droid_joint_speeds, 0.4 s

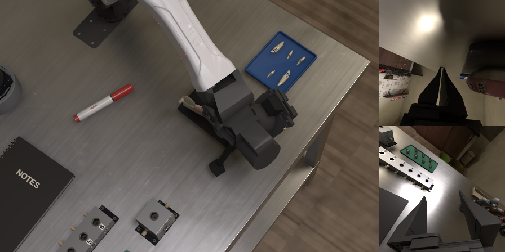R joints -46 -68 164 37 48 106, 275 -311 130, 86 8 -51, 41 -70 58, 75. L joints 15 37 85 47 136 76, 518 274 13, 31 66 -68, -91 42 0, 5. Camera 749 -150 1166, -30 26 -92, 78 62 -8

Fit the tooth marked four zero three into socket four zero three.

[0.00, 0.00, 0.00, 0.00, 0.00, 0.00, 0.00, 0.00, -0.01, -0.04, 0.15, 0.00, 0.05, 0.95]
